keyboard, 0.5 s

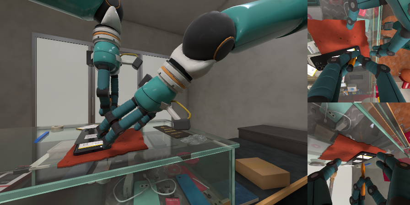R -67 67 240, -64 69 34, -47 0 -88, 85, tips 0 -51 145, 12 51 147, -12 51 147. L -110 17 243, 0 100 1, 22 1 -98, 0, tips 0 4 144, 12 -7 147, -12 -3 145. Base. Head -22 0. Camera 113, 0 0 100, 100 0 0

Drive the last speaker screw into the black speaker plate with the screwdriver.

R> x1 L> a7 e40
